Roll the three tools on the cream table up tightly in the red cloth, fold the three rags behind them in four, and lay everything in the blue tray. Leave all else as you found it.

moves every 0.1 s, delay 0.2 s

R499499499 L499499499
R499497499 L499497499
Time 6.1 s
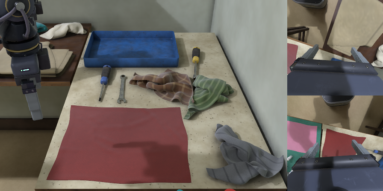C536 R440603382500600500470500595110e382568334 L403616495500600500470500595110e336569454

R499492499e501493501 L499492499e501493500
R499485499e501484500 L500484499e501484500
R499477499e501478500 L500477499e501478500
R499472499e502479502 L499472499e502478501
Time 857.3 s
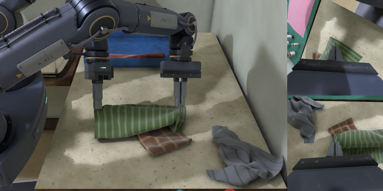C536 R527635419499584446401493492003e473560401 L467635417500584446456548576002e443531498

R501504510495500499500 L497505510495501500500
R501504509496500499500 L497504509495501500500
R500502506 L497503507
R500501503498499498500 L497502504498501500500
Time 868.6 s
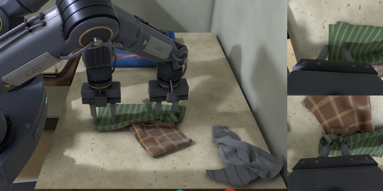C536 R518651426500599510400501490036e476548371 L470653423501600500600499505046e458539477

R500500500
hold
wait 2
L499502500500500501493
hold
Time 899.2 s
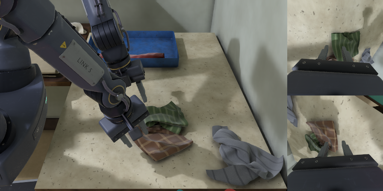C536 R497642392523593528420535451044e452524341 L496641429529596494596471503045e451532483

R505507507495500510500 L504508500498499510500
R504508505495500509500 L503510501499499508500
R502510504496499507500 L501512500499499506500
R501512502497500505500 L501513500499499505500
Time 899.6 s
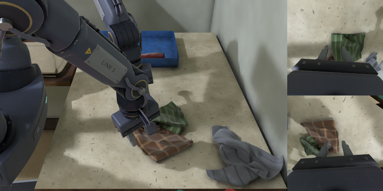C536 R500645395509597522416519449044e459530343 L498645429515599493599485505045e456539486

R501514501498500503500 L500514500
R500512501498500502500 L499512501500500501500
R499508500 L499508501
R499505500 L499505500
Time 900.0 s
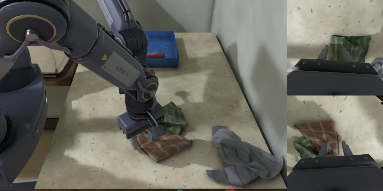C536 R500651395503598518416512448044e464534345 L498651429510599492599490506045e459544486

L499502500500500500500
hold
L500499500
hold
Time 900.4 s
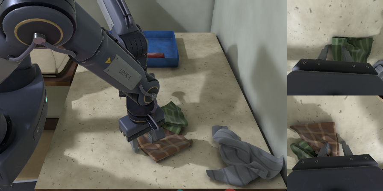C536 R500652395503598518416512448044e464535346 L499652429510599492599490506045e460544486

hold
R499500501 L499500500
R499501501 L499501500
L499502500
R499501500 L500502500
L500502500
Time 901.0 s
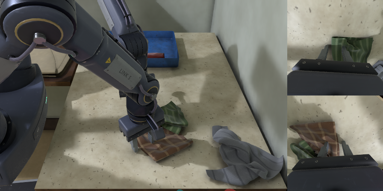C536 R500652395503598518416512448044e465535346 L499652429510599492599490506045e460545485

R499501500 L500503500
hold
R499502501 L500502500
hold
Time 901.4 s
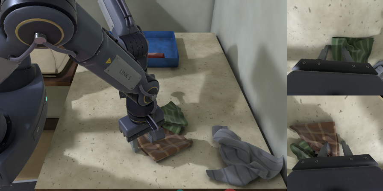C536 R500652395503598518416512448044e465535346 L499652429510599492599491506045e460545485

hold
R499501500500500500493 L500502500500500499493
hold
L500501500
R501501502501500499493 L501501500500500499493
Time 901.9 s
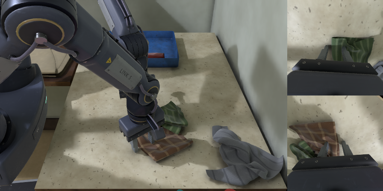C536 R500652395503599517416511448037e465535346 L498653429509599492599491505039e460545485

L500501500500500500492
hold
hold
L498502501
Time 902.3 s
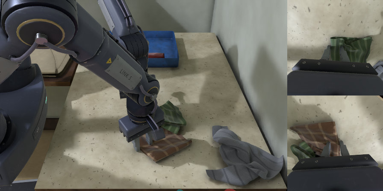C536 R500652395503598517416512448030e465535346 L499653429510599492599491506030e460545485

hold
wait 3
R500501501501500500493 L499502500500500500493
hold
hold
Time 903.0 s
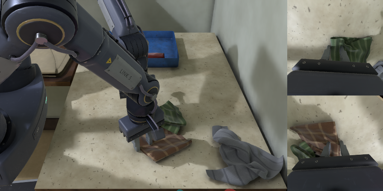C536 R500652395503598517416512448030e465535346 L499653429510599492599490505030e460545485

R500501501500500499504 L499502501499500500504
R501501501501500499504 L499502501499500500504
R499500500500500500504 L498502501500500501504
R499501500
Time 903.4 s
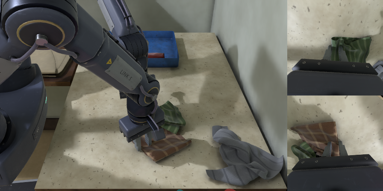C536 R500652395503598518416512448023e465535346 L499653429511599492599490505023e460545485

L498502501500500501504
L497502501500500500493
R500501501500500500504
L498502500
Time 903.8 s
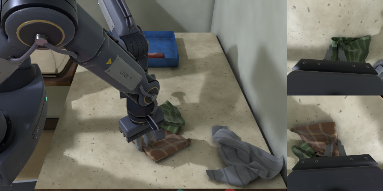C536 R500652395503598518416512448018e465535346 L499652429511599492599490505018e460545485

R499501500500500500504
L499503500500500501495
R499502500500500500504 L499502501
L499502501
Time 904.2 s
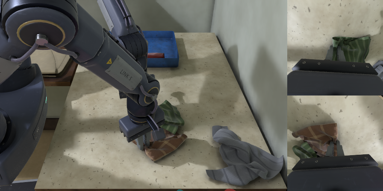C536 R500652396503598518416512448009e465535346 L499653429511599492599490505012e460545485

R499501500500500500504
L499502500500500500496
R499502500500500500504
hold
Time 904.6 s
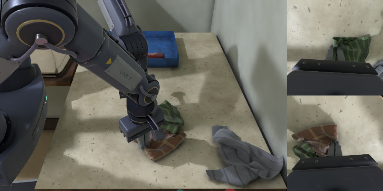C536 R500652396503598518416512448002e465535346 L499652429510599492599490505011e460545485

R499501500 L499502501
hold
hold
hold
R499502500
hold
R499501500
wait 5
R499499500
R498497499
R498494499
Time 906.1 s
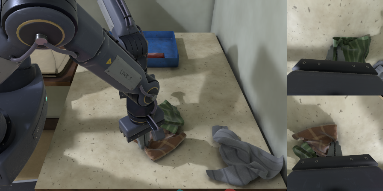C536 R500652396503598518416512448002e465535346 L499652429511599492599490505011e460545485

R497491499
R497490499
R497491499
R498492499
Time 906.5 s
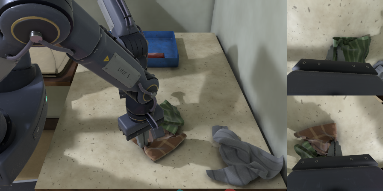C536 R500649395503598518416512448002e463533345 L499652429511599492599490505011e460545485

R498494499
R499496499
R499498500
hold
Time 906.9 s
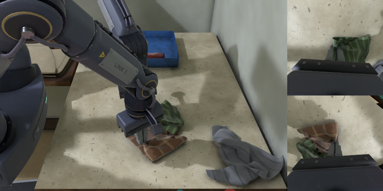C536 R499647395503598518416512448002e462532344 L499652429511599492599490505011e460545485

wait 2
R499501501499500500500
R499502501497499499500
R500503502495499498500
R500503503495499497500
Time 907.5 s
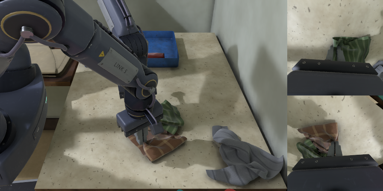C536 R499647395503599517416512448002e462532346 L499652429511599492599490505011e460545485

R500503502495499498500
R499502501496499498500
R499501501
hold
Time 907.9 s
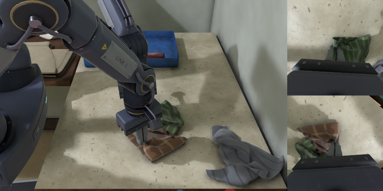C536 R500649395506599510417510445002e462531351 L499652429511599492599490505011e460545485

hold
hold
R499500500499500500540
R499500500498500500540
R499500500498500499540
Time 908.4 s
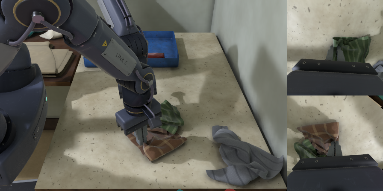C536 R499649396507599509417510445002e462531352 L499652429511599492599490505011e460545485

R499500500498500499540
R499500500499500499532
R500500500499500499500
R499502500
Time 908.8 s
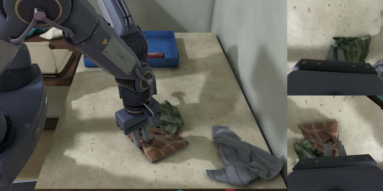C536 R499649396507600506417510445033e462530354 L499652429511599492599490505011e460545485

R499505500
R499506500
R500505500500500499500
R499503500
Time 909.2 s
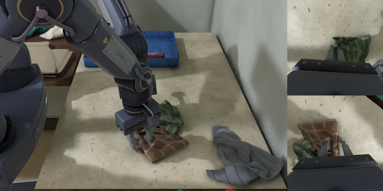C536 R499651396508600506417510445044e463531355 L499652429511599492599490505011e460545485

hold
R499500500
hold
hold
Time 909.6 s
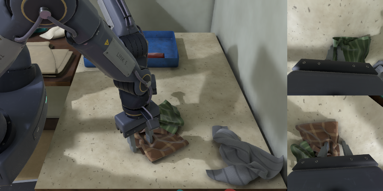C536 R499652396509599506417510445044e464531356 L499652429511599492599490505011e460545485

hold
hold
hold
R500499499
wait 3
R499500500
R499501501
R499502501
R500502500
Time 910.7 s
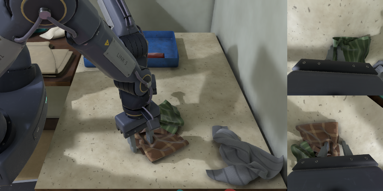C536 R499652395509599506417510445044e464531356 L499652429511599492599490505011e460545485

R500502500
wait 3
R499502500501500499493
R499502500502500497500
R499502500503500496500
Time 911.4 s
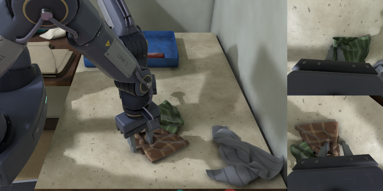C536 R499653395508599505417510445044e464532356 L499652429511599492599490505011e460545485

R502501502504500495492
R502502502503500496500
hold
R500502501501500498500
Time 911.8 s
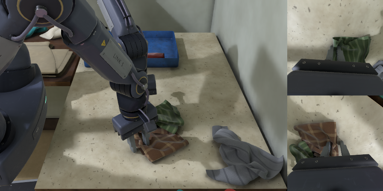C536 R499652395513599509418515446030e463530356 L499652429511599492599490505011e460545485

hold
hold
R501502501502500498493
R501502502503500496500
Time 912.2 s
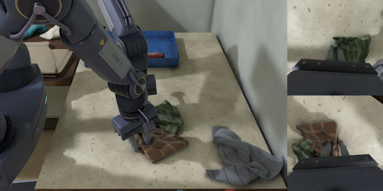C536 R499652395514599509418516446030e462530356 L499652429511599492599490505011e460545485

R501501502504500494500
R502502502504500493504
R503502503505500494504
R501502502502500497504
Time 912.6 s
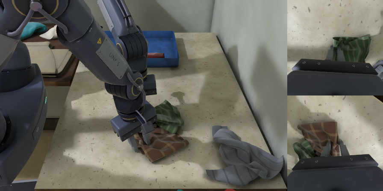C536 R499652395520597513419524447023e461528358 L499652429511599492599490505011e460545485

hold
hold
R500502501
hold
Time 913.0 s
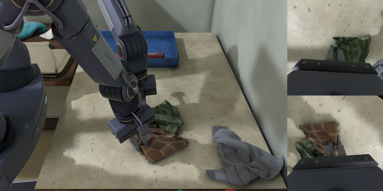C536 R499652396522597514419526447017e460528358 L499652429511599492599490505011e460545485

hold
R500502501501500500493
R500501501
hold
R501500501500500499496
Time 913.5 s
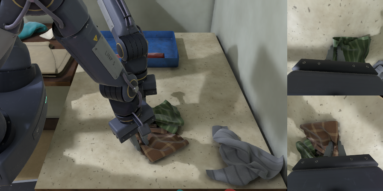C536 R499652396522597515419526447017e460528358 L499652429511599492599490505011e460545485

hold
R499500500500500499497
R499501500
hold
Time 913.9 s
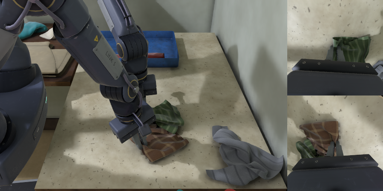C536 R500652396522596515420527447002e460527359 L499652429511599492599490505011e460545485

hold
R499502500500500501497
hold
hold
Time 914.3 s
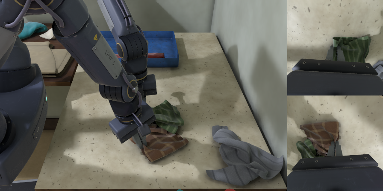C536 R500652396523596515420527447002e460527359 L499652429511599492599490505011e460545485

R499502500500500500504
hold
hold
hold
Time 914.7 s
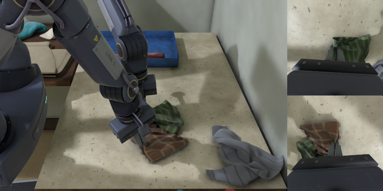C536 R500652396523596515420527447002e460527359 L499652429511599492599490505011e460545485

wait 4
R499500500499500502515
R499499500497500504507
R499498500497500505500
R499497500497500505500
R499497500
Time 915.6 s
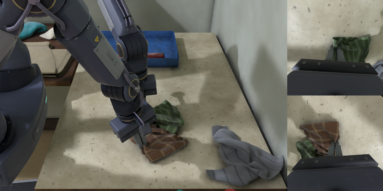C536 R500652396519597512419522446011e461529357 L499652429511599492599490505011e460545485

R499498500
hold
hold
hold
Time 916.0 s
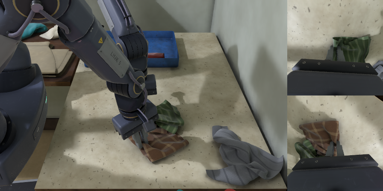C536 R500651396516598511418519446009e462529356 L499652429511599492599490505011e460545485

hold
R500497501499500501537
R501495502498500502500
R502495502498500503500
R502495502498500503500
R501495502498500503500
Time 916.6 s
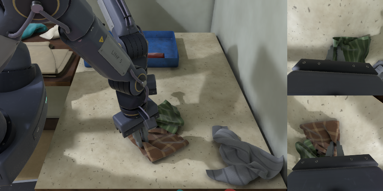C536 R500650396514599509418516446013e462529355 L499652429511599492599490505011e460545485

R502495502498500503500
R502497502498500503500
R503498502498500502500
R503499503498500502500
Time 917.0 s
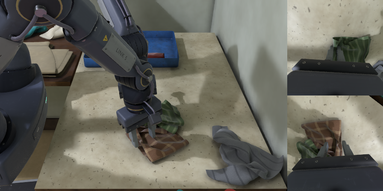C536 R501648397509599506417511445046e463530355 L499652429511599492599490505011e460545485

R504499503498500503500
R504499503498500503500
R504500503499500502500
R502502502499500501500
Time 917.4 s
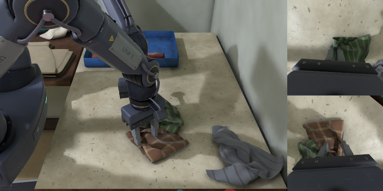C536 R503648398505600503417506445046e465532356 L499652429511599492599490505011e460545485

R500504500
R499505500
R499505500
R500506500
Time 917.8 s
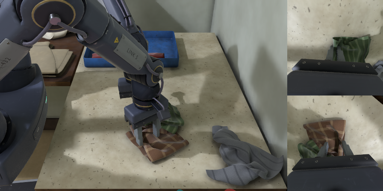C536 R504650399504600502417505445046e466534357 L499652429511599492599490505011e460545485

R500505500
R499503500
hold
hold
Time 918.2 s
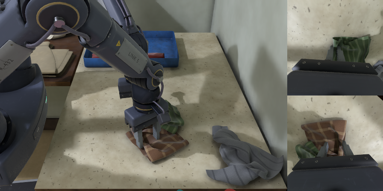C536 R504652399504600503417505445046e467535358 L499652429511599492599490505011e460545485

hold
R500500500
R500501500
R499502500
R499502500
hold
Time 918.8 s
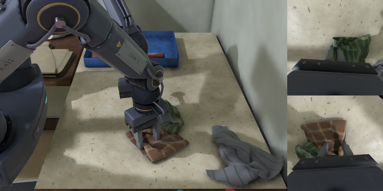C536 R504652399504600503417505445046e467535358 L499652429511599492599490505011e460545485

hold
hold
hold
R499502500
hold
R499502500
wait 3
R499503500500500501493
hold
R499502500
R498502500500500500493
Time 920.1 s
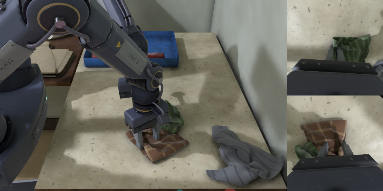C536 R504653399504600503417505445044e467535358 L499652429511599492599490505011e460545485

R498503500
R498503499499500501497
hold
hold
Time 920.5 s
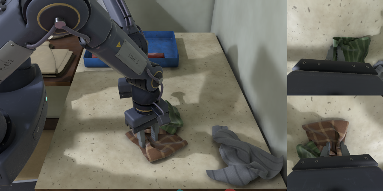C536 R504653399505600504417506445030e467535358 L499652429511599492599490505011e460545485

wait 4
R498503499500500501493
hold
hold
R498503499499500501504
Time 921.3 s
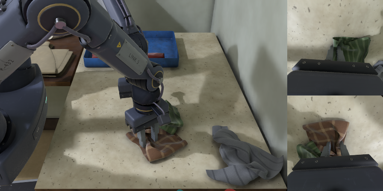C536 R504653399505600504417506445030e467535357 L499652429511599492599490505011e460545485

hold
R498503499499500501493
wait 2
R497503499499500501504
hold
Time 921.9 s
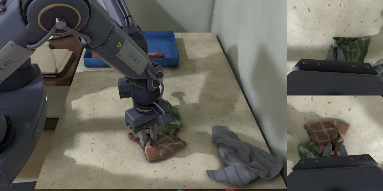C536 R504652399505600503417506445023e467535358 L499652429511599492599490505011e460545485

R498503499500500501493
R498503499
hold
R498503499499500501496
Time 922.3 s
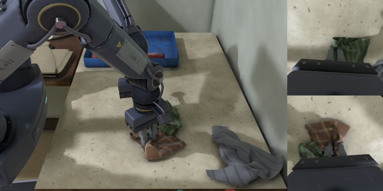C536 R504652399505600503417506445016e467535357 L499652429511599492599490505011e460545485

hold
R498503499499500500497
hold
hold
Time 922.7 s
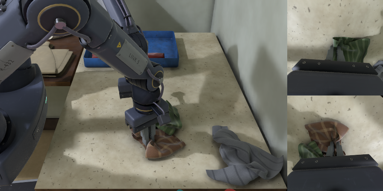C536 R504652399505600503417505445006e467535358 L499652429511599492599490505011e460545485

R498503499500500501500
hold
hold
hold
